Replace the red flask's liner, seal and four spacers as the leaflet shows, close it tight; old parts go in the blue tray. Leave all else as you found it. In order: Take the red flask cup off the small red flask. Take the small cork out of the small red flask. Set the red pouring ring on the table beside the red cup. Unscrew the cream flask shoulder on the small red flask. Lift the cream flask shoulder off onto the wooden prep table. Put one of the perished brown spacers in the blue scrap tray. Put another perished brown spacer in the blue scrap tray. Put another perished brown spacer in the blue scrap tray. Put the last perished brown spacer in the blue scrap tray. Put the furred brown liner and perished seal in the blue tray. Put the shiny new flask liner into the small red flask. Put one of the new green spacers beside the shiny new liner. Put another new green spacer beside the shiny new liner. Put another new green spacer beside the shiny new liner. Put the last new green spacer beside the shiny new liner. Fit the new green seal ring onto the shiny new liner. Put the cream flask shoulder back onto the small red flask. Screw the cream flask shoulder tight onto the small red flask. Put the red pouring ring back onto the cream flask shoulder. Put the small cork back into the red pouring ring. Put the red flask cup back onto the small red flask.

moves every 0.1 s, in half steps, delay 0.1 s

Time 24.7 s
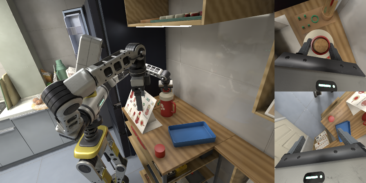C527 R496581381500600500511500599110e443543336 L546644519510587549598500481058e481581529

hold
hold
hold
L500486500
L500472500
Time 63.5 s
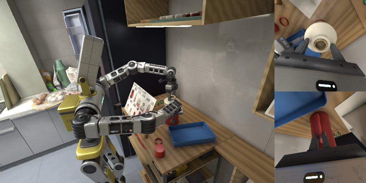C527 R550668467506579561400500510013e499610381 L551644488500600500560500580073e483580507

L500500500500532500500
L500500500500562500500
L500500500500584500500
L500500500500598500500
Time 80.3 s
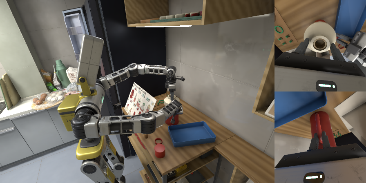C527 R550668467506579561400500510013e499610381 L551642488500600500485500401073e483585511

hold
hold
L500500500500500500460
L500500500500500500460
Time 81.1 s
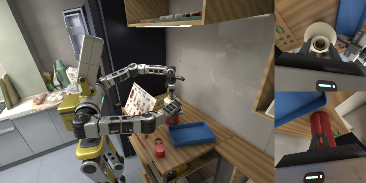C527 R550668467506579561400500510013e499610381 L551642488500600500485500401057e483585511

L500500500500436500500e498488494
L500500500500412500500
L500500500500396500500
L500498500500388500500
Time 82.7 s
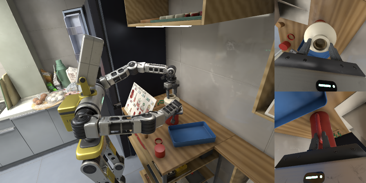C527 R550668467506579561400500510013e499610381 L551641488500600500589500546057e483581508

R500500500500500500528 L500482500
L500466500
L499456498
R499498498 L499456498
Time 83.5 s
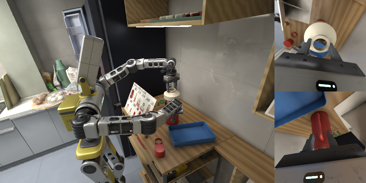C527 R549663463506579561400500510041e500607375 L551625488500600500589500545057e482575505

R497456464499496498500e499466457 L494448522500532500500
R491456459500492492500 L489444544500558500500
R473458445498482484500 L483448569500570500500
R457460431496472476500 L479458584500574500500
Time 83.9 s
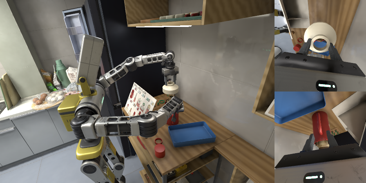C527 R546653453507579561400507503041e499600363 L549613497500600500600500510057e479571508

R448460421495468472500 L479474591500572500500
R445462417495466472500e467472405 L478488589500566500500
R447464417495464472500e459476409 L483498569500552500500
R447462417495464472500 L489502544502536499500
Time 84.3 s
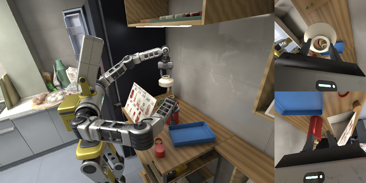C527 R534645435509580560407528478041e491594341 L545610515500600499592500462057e474571518

R448460414494466470500 L495502522502518499500
R448460414494464470500
R448460414492462471500
R451458416492462471500
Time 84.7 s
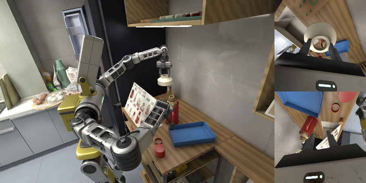C527 R523636416512580559425546453041e478593323 L544610518500600500589500455057e474571520

R451458416492462469500e425496437
R449458416492462469500
R449456416492462471500 L498500501
R449458416490462472500
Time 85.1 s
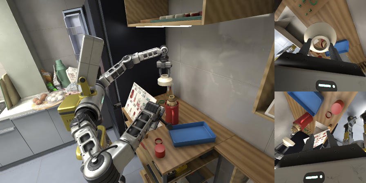C527 R511626398514580558453557433041e460593310 L544610518500600500589500455057e474571520

R447460419491466475500 L500500500
R451464424494472479500
R461472440496482486500
R473480460497490495500
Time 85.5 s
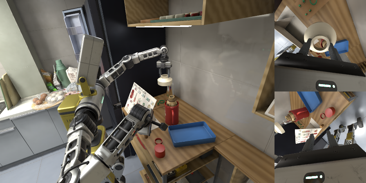C527 R501619382516580557477559423041e443597303 L544610518500600500589500455057e474571520

R489490480
hold
hold
hold
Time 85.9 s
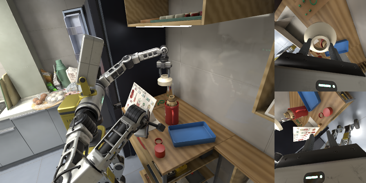C527 R499617380515581557479559422041e441598302 L544610518500600500589500455057e473571520

B500500499
B500500489
B500500472
R499500498 L501498496 B500500455
R499500496 B500500447
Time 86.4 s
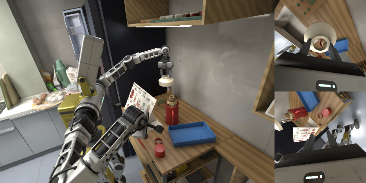C527 R497617375518581556474558423041e431598300 L549610511500600500586500450057e480571515

L501500496 B500500447
B500500456
L501500502 B500500473
hold
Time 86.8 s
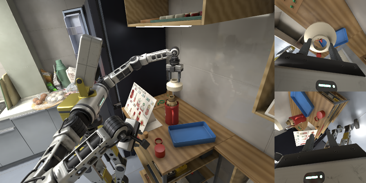C527 R487617361527581552463559428041e414598298 L560610487500600500578500437057e491571504

R501500504 L500500506
hold
R500500500
hold
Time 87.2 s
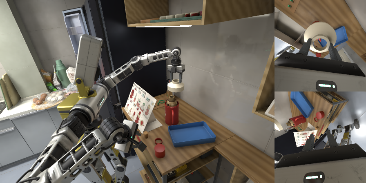C527 R487617362527581552463559428041e414598298 L560610488500600500578500437057e491571504

hold
hold
L498512515500498500500
L497526536500494500500
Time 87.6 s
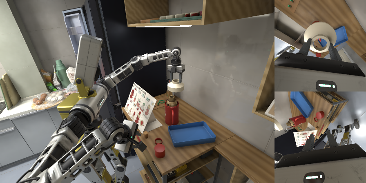C527 R487617362527581552463559428041e414598298 L560610488500600500578500437057e491571506

L501532566500484500500
L504536586500476500500
L509550587500474500500
L510568578500476500500
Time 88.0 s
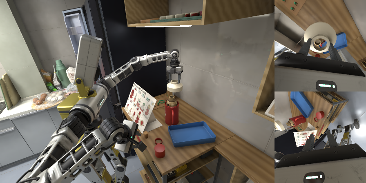C527 R487617362527581552463559428041e414598298 L560618504500600500586500449057e489576514

L508582568500480500500
L505588559500482500500
L503592551500482500500
L502596545502482499500
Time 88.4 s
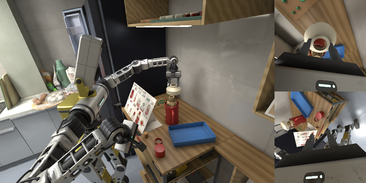C527 R487617362527581552463559428041e414598298 L562639519499600500593500464057e490586519

L498598538502482499500
L494600531499484498500
L489604522499484498500
L487604514500484500500
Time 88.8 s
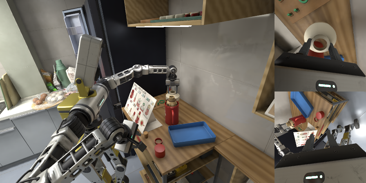C527 R487617362527581552463559428041e414598298 L561659526500600500597500475057e489596523

L489598507500488500500
L490590503500490500500
L494574500
L499554498
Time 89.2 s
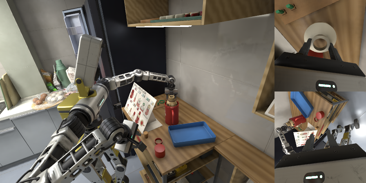C527 R487617362527581552463559428041e414598298 L558682527500600500599500484057e489606522

L501536498
L500524500
L500512500
L500504500
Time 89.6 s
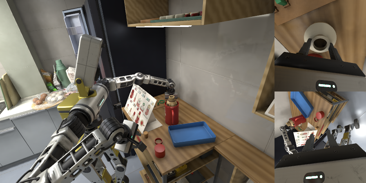C527 R487617362527581552463559428041e414598298 L558688527500600500599500484057e490610520

hold
hold
L500502500500498500519
hold
hold
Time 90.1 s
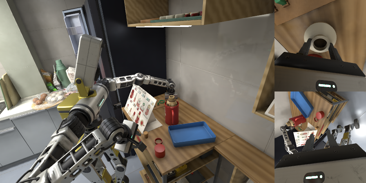C527 R487617362527581552463559428041e414598298 L558688527500600500599500485057e491610520

hold
hold
hold
hold
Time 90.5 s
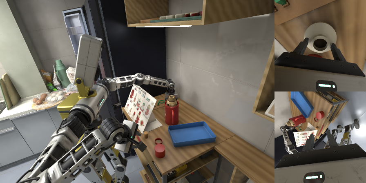C527 R487617362527581552463559428041e414598298 L558688527500600500599500485076e490610520

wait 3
L500480500
L500460500500500500460
L497442497500496500460e494454518
L495432489502488501462
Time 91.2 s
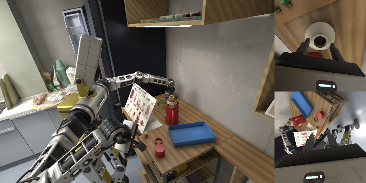C527 R487617362527581552463559428041e414598298 L558681527500600500599500486038e489604522

L492416477503482503500
L491406467503480505500
L491404459505478503500
L493406452505478503500
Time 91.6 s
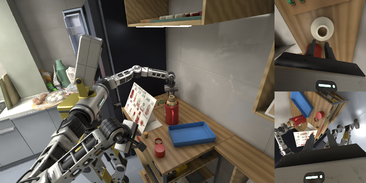C527 R487617362527581552463559428041e414598298 L556661520498600503600502501030e487591525

L494410448505476505500
L499414440507472504500
L503420433507470504500
L507430424507466504500
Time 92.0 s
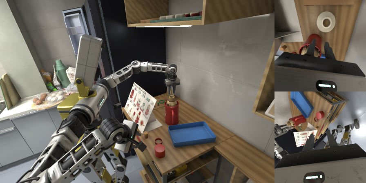C527 R487617362527581552463559428041e414598298 L556641507494600507597504522030e489582518

L510450413509462504500
L514472405511460501500
L515502407513460501500
L515526415513462501500
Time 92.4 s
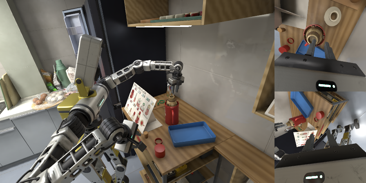C527 R487617362527581552463559428041e414598298 L559635487490599513586502550030e495580501

L510534437509470502500
L506530461504482501500
L502518485502492499500
hold
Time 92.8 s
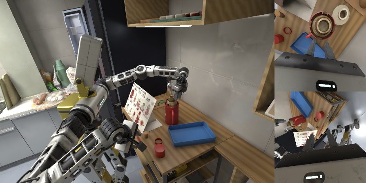C527 R487617362527581552463559428041e414598298 L560641477487598516577500563030e499585490

L500500500
hold
L500502500
L499520502
L497538503
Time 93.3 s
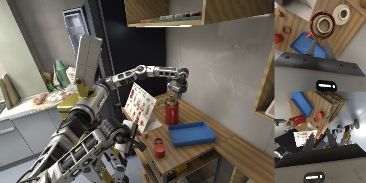C527 R487617362527581552463559428041e414598298 L560643477487598516578500563030e499585491

L497544505
L497542505
L497536503
L498526501
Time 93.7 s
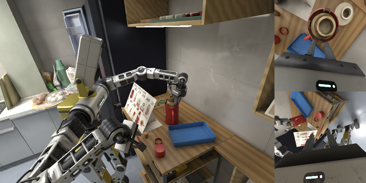C527 R487617362527581552463559428041e414598298 L559652478487598516578500563030e499589493

hold
L500502500
L500500500500500500471
hold
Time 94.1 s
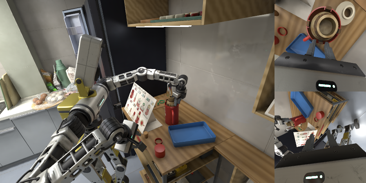C527 R487617362527581552463559428041e414598298 L559653478487598516578500563013e499589493

hold
hold
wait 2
L500486500
L500468500
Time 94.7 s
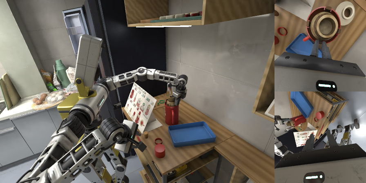C527 R487617362527581552463559428041e414598298 L559652478487598516578500563012e499589493

L500456500
L499458498500504500500
L496466485507526504500
L494476469514552507500
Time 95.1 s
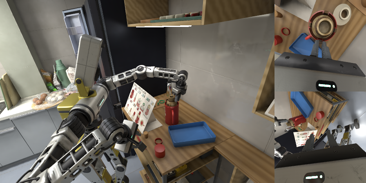C527 R487617362527581552463559428041e414598298 L559643477487597519583500556012e498585492

L499508449521574509500
L507540434527588507500
L515566434528590503500
L519580439525582500500
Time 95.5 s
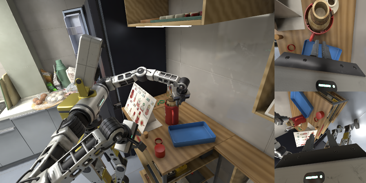C527 R487617362527581552463559428041e414598298 L560650464502591541600500497012e499587480

L520588449522574496500e505546474
L518594458517566493500e506550490
L517598469514560492500e502550501
L513598478512552491500e503552503
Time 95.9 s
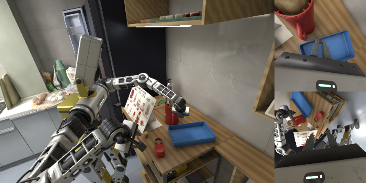C527 R487617362527581552463559428041e414598298 L564671455528584547585501448012e500598475

L507590488506534492500e500554506
L505576497503518495500e497554503
L502564501501508498500e495552497
L500554500e494538487
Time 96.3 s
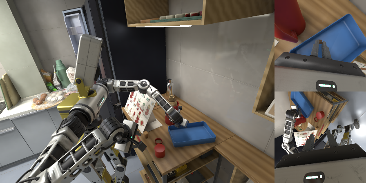C527 R487617362527581552463559428041e414597298 L565688453539581544574500433012e500610475

L500538500e495528489
L500524500e496518493
hold
L500502500
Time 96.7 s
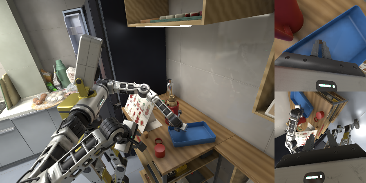C527 R487617362527581552463559428041e414598298 L565694453540581544574500433012e499614473

hold
hold
L500500500500500500516
hold
hold
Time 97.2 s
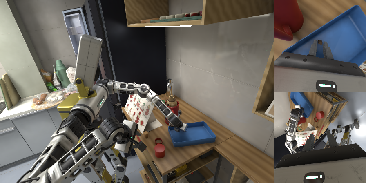C527 R487617362527581552463559428041e414598298 L565694453540581544574500433028e499614473

hold
hold
hold
L500482500
L500464500
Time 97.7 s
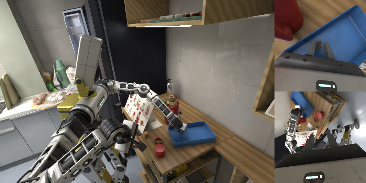C527 R487617362527581552463559428041e414598298 L565693453540581544574500433028e499613474

L500452500
L501448502
L501442502497500503500
L499436504496502507503
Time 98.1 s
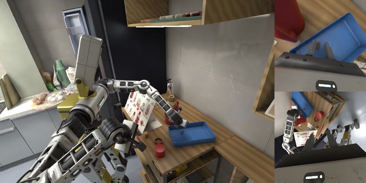C527 R487617362527581552463559428041e414598298 L565683453540581543574500433028e500605478

L500424515492504510500
L500414525488504516500
L505410534484504519500
L504414540484504519500
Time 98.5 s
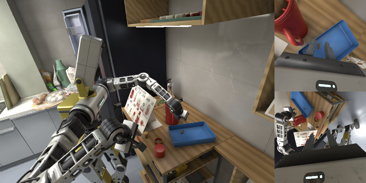C527 R487617362527581552463559428041e414598298 L565665457533587536572501431031e500593489

L507418548484504519500
L507422556482506519500
L507430564480506520500
L504438571479506522500
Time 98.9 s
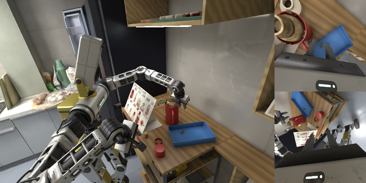C527 R487617362527581552463559428041e414598298 L567647468521595523569502428031e497587500

L500448579477508523500
L494460585477508523500
L481480586480506520500
L473500578485506514500
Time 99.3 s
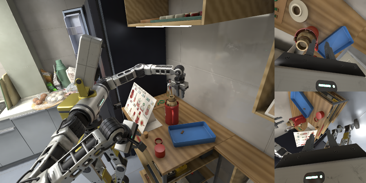C527 R487617362527581552463559428041e414598298 L566637486505600505565500424031e495586509

L477518554
L484526527499500502500
L492518508
hold
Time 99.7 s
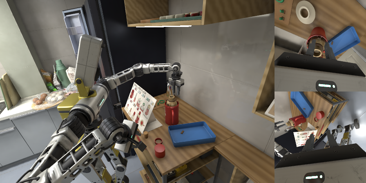C527 R487617362527581552463559428041e414598298 L561641496500600500563500423031e492588516

L500502500
hold
L500504500
L500520500
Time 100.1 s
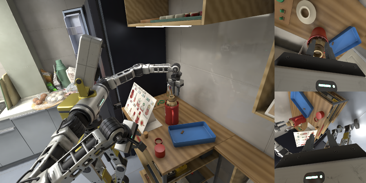C527 R487617362527581552463559428041e414598298 L561641496500600500564500423031e492589516

L500538500
L500546500
L500544500
L500534500
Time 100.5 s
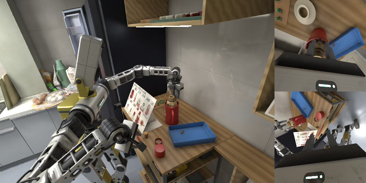C527 R487617362527581552463559428041e414598298 L561651496500600500564500423031e492593517

L500524500
L500512500
hold
hold
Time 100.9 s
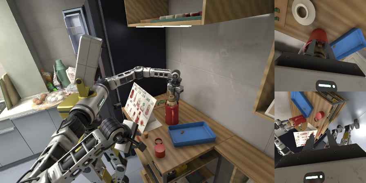C527 R487617362527581552463559428041e414598298 L561654496500600500564500423031e492594517

L500500500500500500469
hold
hold
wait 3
L500484500
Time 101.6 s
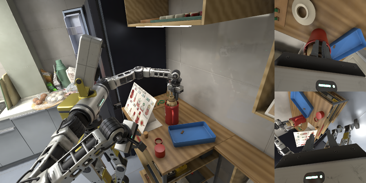C527 R487617362527581552463559428041e414598298 L561654496500600500564500423012e492594517

L500468500
L500460500
L502458499
L507452496505498495500
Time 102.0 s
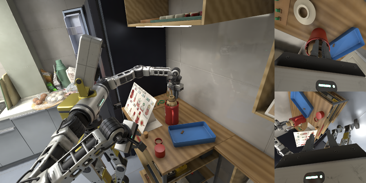C527 R487617362527581552463559428041e414598298 L561647496500600500564500423012e492591516

L516448490511496487500
L529468468520494476500e503468481
L539492446529490468500
L533518431532488467500
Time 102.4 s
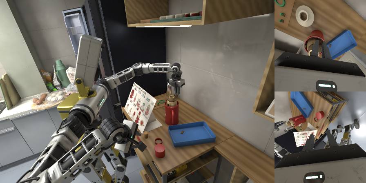C527 R487617362527581552463559428041e414598298 L566639491513598512567500425012e493585512

L521536422532488467500
L506548422531490469500
L496554422528492472500
L489562426523492477500
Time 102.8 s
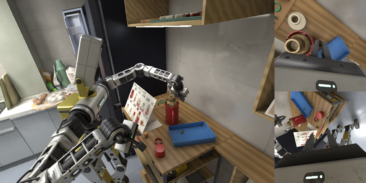C527 R487617362527581552463559428041e414598298 L570647474534587537573500431012e498586498

L484568434518494483500
L486576440511496489500
L486584446505498495500
L488590456
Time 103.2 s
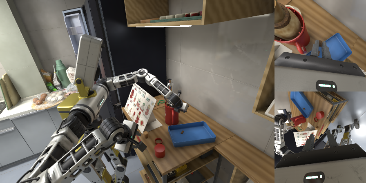C527 R487617362527581552463559428041e414598298 L566663460542577548575500434012e500596483

L493590467
L497584480500500500500
L500572492
L500560500
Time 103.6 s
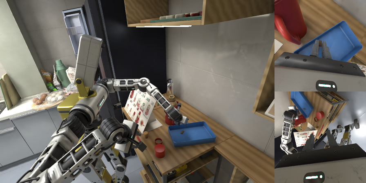C527 R487617362527581552463559428041e414598298 L565682454542577549576500434012e500608475

L500548500
L500534500
L500522500
L500512500
